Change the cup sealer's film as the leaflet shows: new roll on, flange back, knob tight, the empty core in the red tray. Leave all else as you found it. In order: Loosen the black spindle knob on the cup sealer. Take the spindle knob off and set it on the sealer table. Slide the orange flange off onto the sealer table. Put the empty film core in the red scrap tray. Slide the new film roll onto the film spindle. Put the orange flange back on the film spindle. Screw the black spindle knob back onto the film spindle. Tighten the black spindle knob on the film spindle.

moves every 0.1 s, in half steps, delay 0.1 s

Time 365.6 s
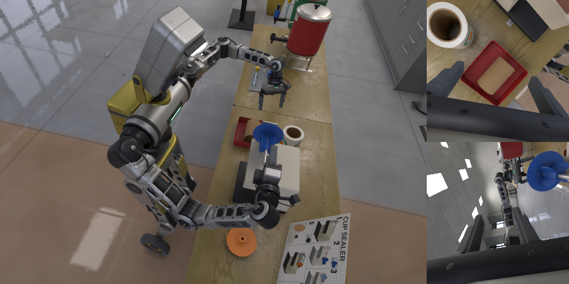C550 R558658374522500597500600500046e495705339 L588714486504596474405496470104e521664537

L590570466528500504500e599522415
L588578467525504507500
L579578471522504506500
L558572478517502504500
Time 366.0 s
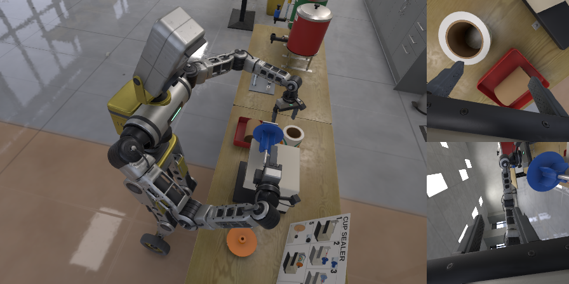C550 R559658374522500597500600500046e495705339 L606729478502600493405500469104e540668520

L539562485510502504500
L519546494505502502500
L508530499
L501514502
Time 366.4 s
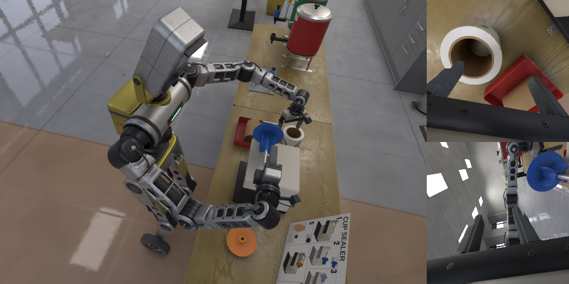C550 R559658374522500597500600500046e495705339 L613741475500600500404500470104e549673505

hold
hold
hold
L500508500500500500460
L500516500500500500460
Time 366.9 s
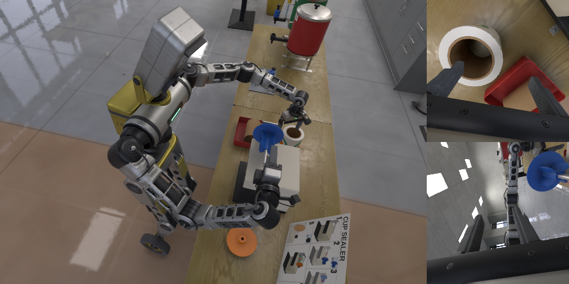C550 R559658374522500597500600500046e495705339 L613742476500600500404500470104e549674505

L502530499500500500460
L502542499500500500475
L502550499
L503550501
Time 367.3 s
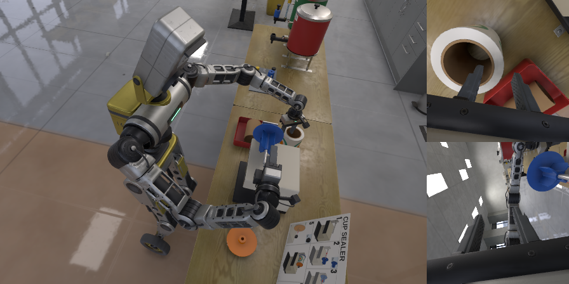C550 R559658374522500597500600500046e495705339 L613749476500600500404500470046e549677503

L500544500
L500534500
L502522499
L501512502
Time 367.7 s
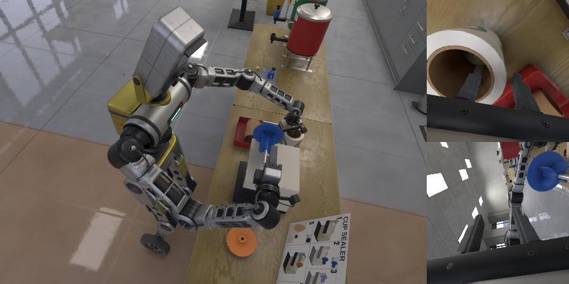C550 R559658374522500597500600500046e495705339 L614757475500600500404500470046e549681500

L500506500
hold
hold
hold
L500500500500500500460
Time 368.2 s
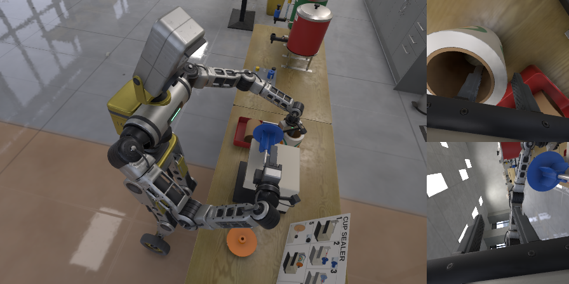C550 R559658374522500597500600500046e495705339 L614759476500600500404500470046e549682499

L500500500500500500460
L500500500500500500474
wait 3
L500498500
L500494500
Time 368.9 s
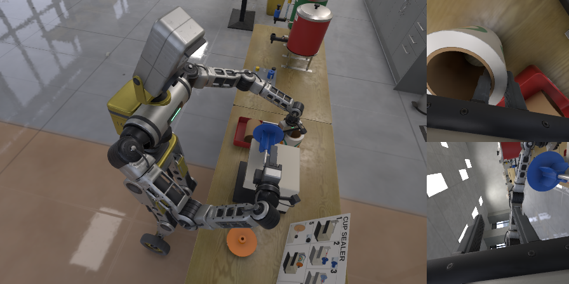C550 R559658374522500597500600500046e495705339 L614759476500600500405500470020e549682499

L500480500
L500462500
L501438497499498498500
L501418493497496497500
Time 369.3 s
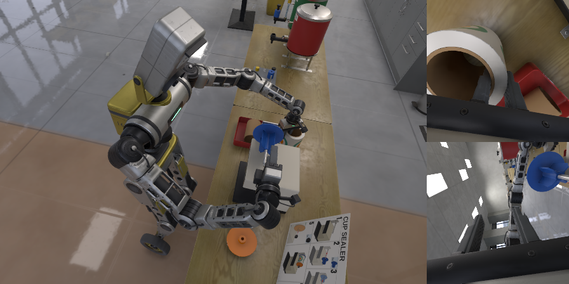C550 R559658374522500597500600500046e495705339 L613754476499600500405499470020e549680500

R498500501 L499406481489494500500
L494400470481490501500
L490400461476484504500
L489398455472482505500
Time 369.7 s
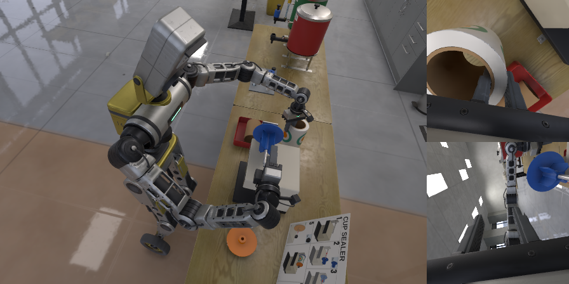C550 R559658374522500597500600500046e495705339 L612735471497599489407494465020e549674505

L490396450470482506500
L490396450469480509500
L490396450470480511500
L488396451470482511500
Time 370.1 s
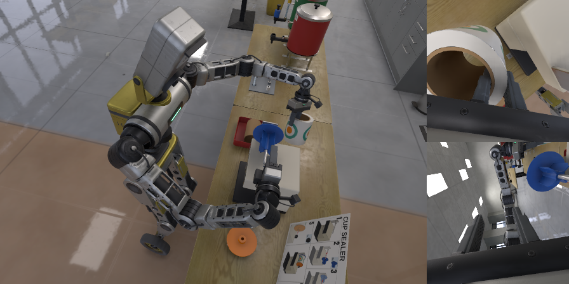C550 R559658374522500597500600500046e495705339 L610714461492594467414477455020e548668508

L488394451468482511500
L488396451469482513500
L490396450469484513500
L488394451469484515500
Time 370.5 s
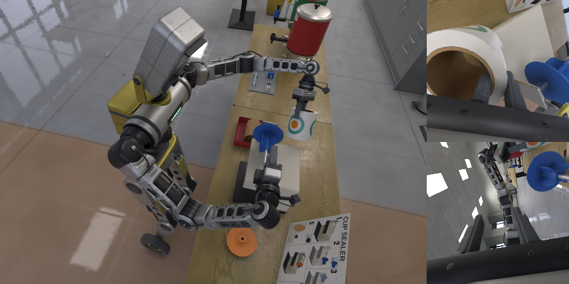C550 R559658374522500597500600500046e495705339 L607692450489583446424458451020e548664508

Re499500498 L487394453470484517500e504476494
L486396452470486517500e501476493
L482406451470486517500
L473416453471486519500
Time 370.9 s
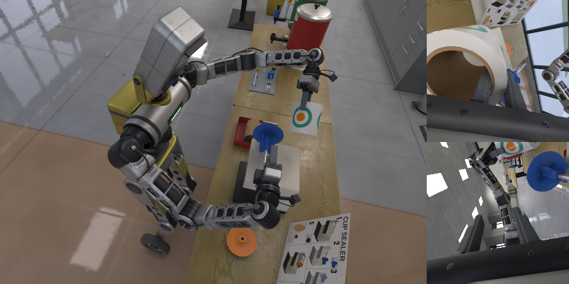C550 R559658374522500597500600500046e495705339 L604671440485567428437437455020e549660506

L462430457473486522500
L452444459473488524500
L448456459473490524500
L445464458472490525500
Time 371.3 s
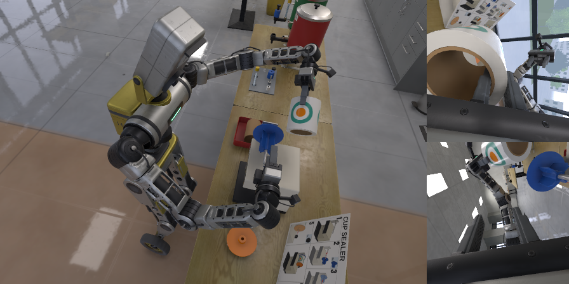C550 R559658374522500597500600500046e494705339 L595658430483549415453420463020e548660508

L442476460472492527500
L440490460473494529500
L440502460473494529500
L440512460473496529500
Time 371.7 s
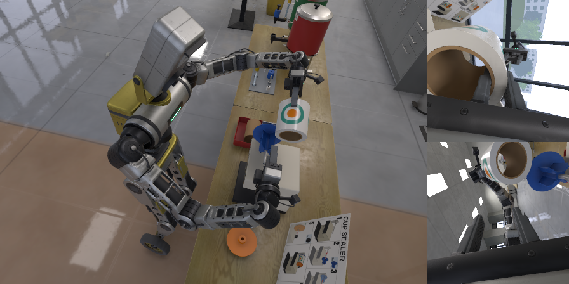C550 R559658374522500597500600500046e494705339 L583654421480528406474406478020e544666515

L440514460475498528500
L442516460476500525500
L451512460481500521500
L462510462485500517500
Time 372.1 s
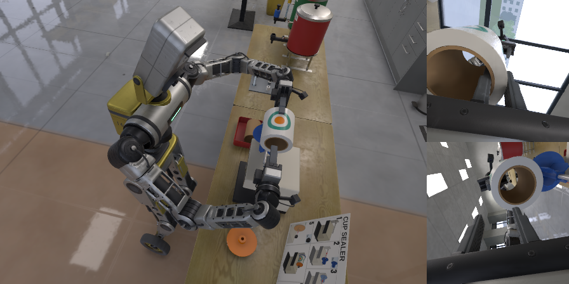C550 R559658374522500597500600500046e494705339 L570657413478507403494400494020e539674520

L476504469491500508500
L488502477494500502500
L495498487
hold
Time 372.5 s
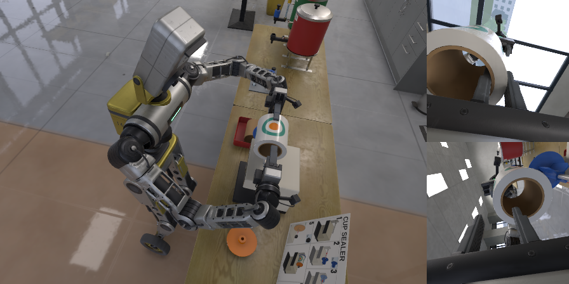C550 R559658374522500597500600500046e494705339 L566658407478501402500400499020e539677519

hold
L500496500496500502500
hold
hold
R501500508
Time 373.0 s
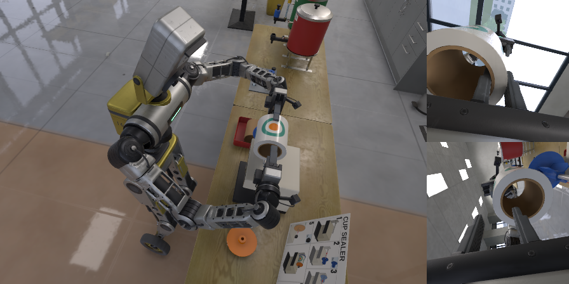C550 R559658374522500597500600500046e494705339 L566658407478501402500400499020e540677518

R502500521502500499500
R506500539
R508500551504502498500
R510500554
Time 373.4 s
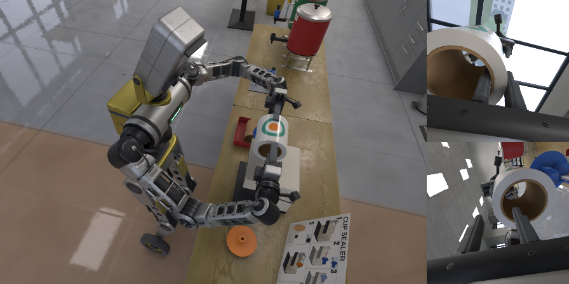C550 R559658379522500597500600500046e495706341 L566658407478501402500400499020e540677518

R511502552
R510500544
R507498536
R504498524
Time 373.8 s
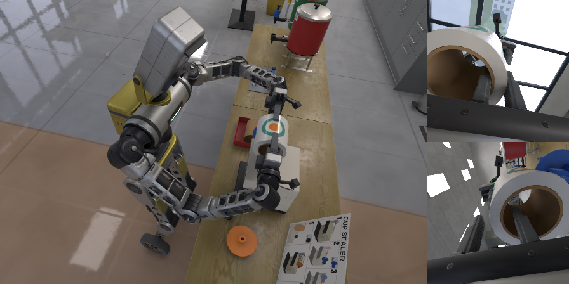C550 R562659389523498597501600502046e496707346 L566658407478501402500400499020e540677518

R502500514 L498496501496500500500
R500500506
L500498500
hold
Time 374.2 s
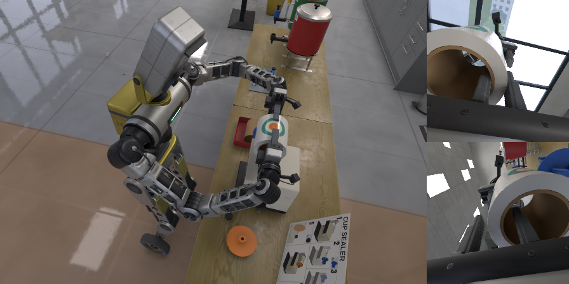C550 R563658393523498597501600502046e497707348 L566658407478500402500400500020e539678519

hold
R500500500500500500460
R498500501500500500460e503502507
R498498501500500500460 Le501492502
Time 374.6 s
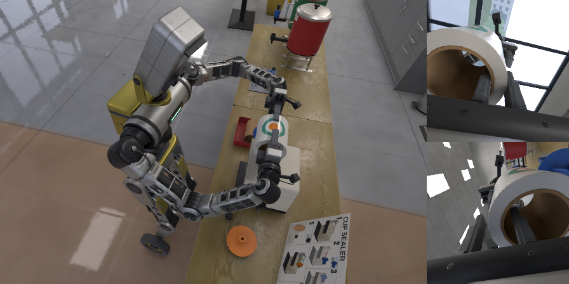C550 R563658393523498597501600502026e497707348 L566658407478500402500400500020e539678518

R498498501500500500490
R498498501502500499490
R500500500502500499490 L499496498497500503500
hold
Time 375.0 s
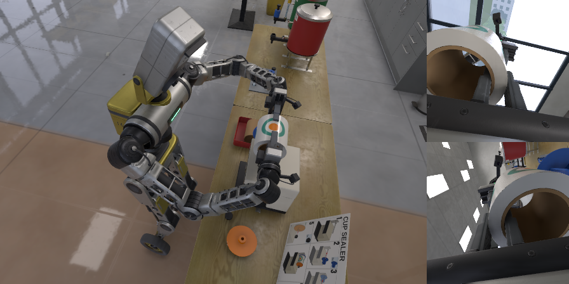C550 R563659393523499597500600501020e497707349 L566658407478501402499400499020e540676519

hold
L498496501
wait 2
L497498499498500501520
hold
L500500500
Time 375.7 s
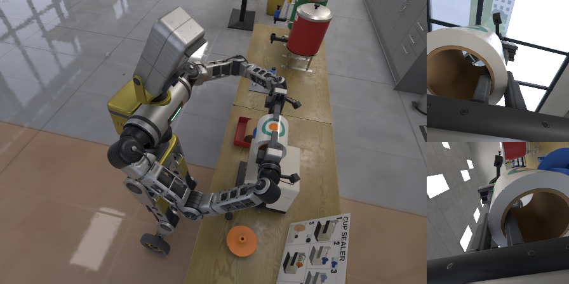C550 R563659393523499597500600501020e497707349 L566658407478501402500400499028e540676519

hold
hold
hold
R497494499
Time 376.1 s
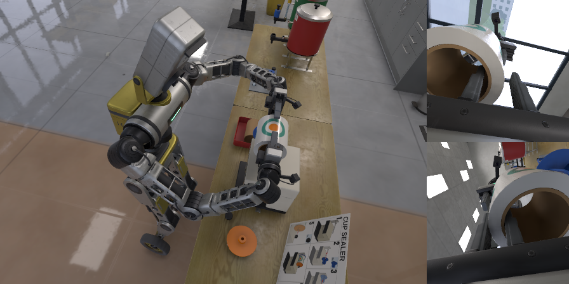C550 R563659393523499597500600501020e497707349 L566658407478500402500400500040e540676519

R498494494 L500500506
R496496486 L503500516
R492498471 L505498533
R490498456502500499500 L507498547
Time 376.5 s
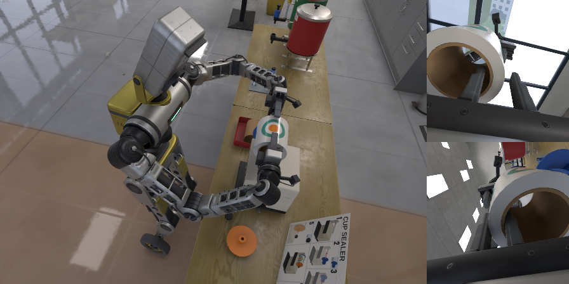C550 R562659391523499597500600501020e497707348 L567658409478500402500400500040e539676520

R490506439497502497500 L512496558502498499500
R489514427492504492500 L516498565506496498500
R489528413486506488500e480498458 L526502561512488497500
R490542409484506487500e476500458 L534506555522480495500
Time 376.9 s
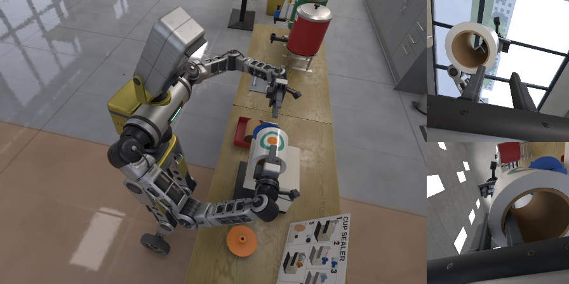C550 R560661377525504597503600495020e494706341 L570658422481503402499400497040e534674526

R489558418487504490500e470508465 L545514546532468493500
R489570433e467518479 L558522539540460492500
R492580460507496501500e471528497 L566526533542454491500
R496584484515494509500e475532513 L570528533542452491500
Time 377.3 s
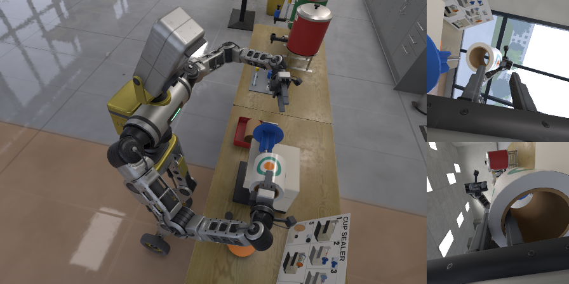C550 R557675361528510596508599487020e488708334 L581661431506527404497404473040e528667532

R497572508518494512500 L574530532542450491500
R499552518517494510500 L579532534542448491500
R501528519511496506500 L580534531541448489500
R502510514506498504500 L582534530541448489500
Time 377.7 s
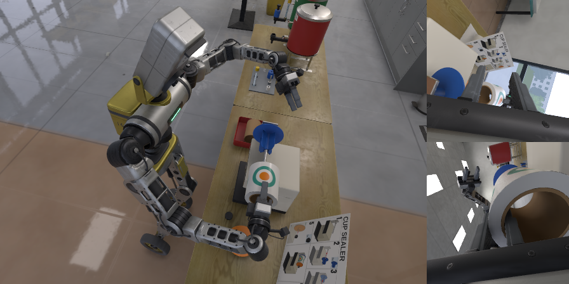C550 R557689362523502597501600498020e484714337 L597668437541552425506416445040e530663531

R499500509 L580534531541448489500
L579532534540448487500
L572528531537452489500
L558524525531460491500
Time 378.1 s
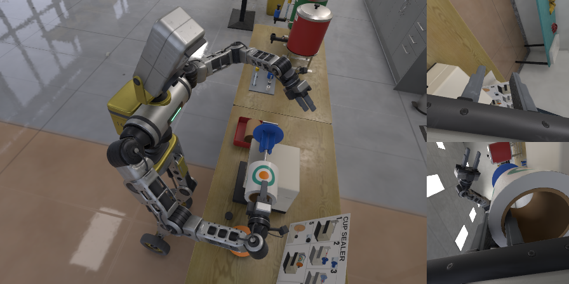C550 R557690364522501597500600499020e483715338 L614675444568563463523433429040e538661523

R500496500 L541516520522470495500
L524510511514482496500
L510506504507492497500
hold
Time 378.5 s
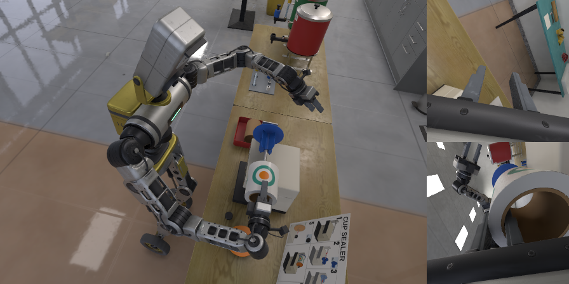C550 R557690364522501597500600499020e483715338 L623678447575564485534442426040e544661515

hold
hold
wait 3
R498494501
hold
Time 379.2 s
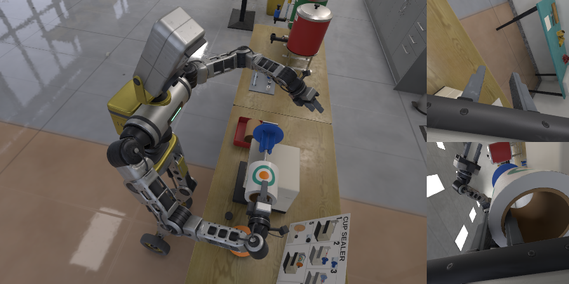C550 R557690364522501597500600499020e483715338 L623678447576564486534443426040e545661514

hold
hold
R502498510
R503498523504500498500
R507498543
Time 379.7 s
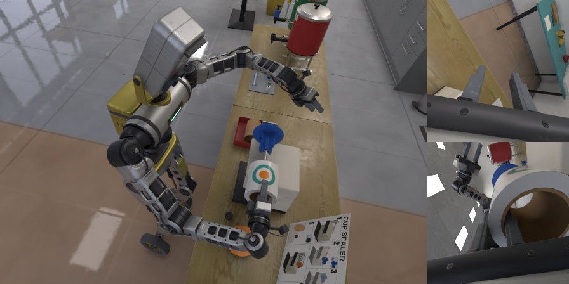C550 R558690365523501597500600499020e483715338 L623678447575564486534443426040e545661514

R510498561
R514498574504500500500
R514496579e509514546
R514496574e511510545
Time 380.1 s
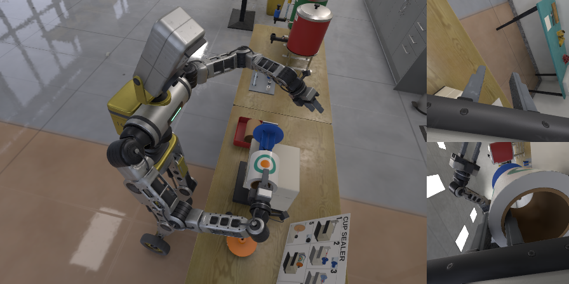C550 R561690378523500597500600500020e484717344 L623678447575564486535443426040e545661514

R514496568
R511498563
R512496558
R511496556
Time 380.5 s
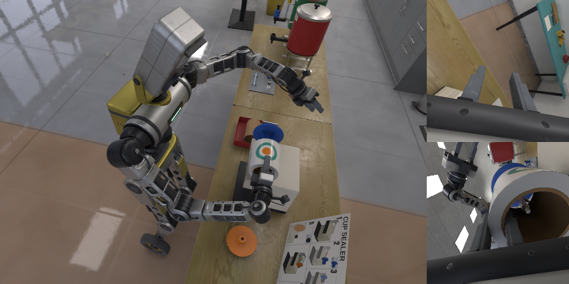C550 R564690392523500597500600500020e486719352 L623678447575564486534443426040e545661514

R511496556
R509496553
R508498544e507500532
R506498534
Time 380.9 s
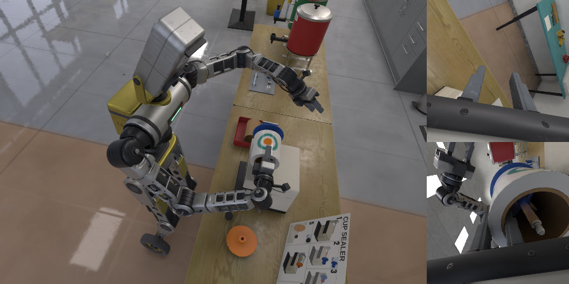C550 R566690404523500597500600500020e488719357 L623678447575564486535443426040e545661514

R504496524
R503496516
R501496508
R500496506
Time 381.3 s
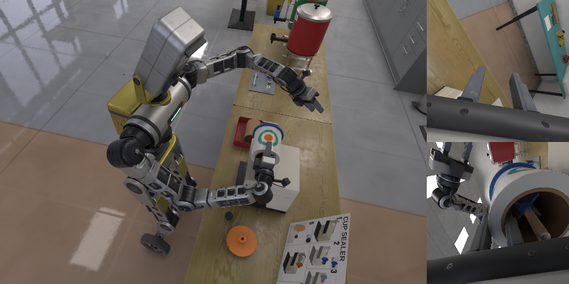C550 R567690408523500597499600500020e489719361 L623678447575564486534443426040e545661514

hold
hold
R501500502500500500500
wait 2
R499500503
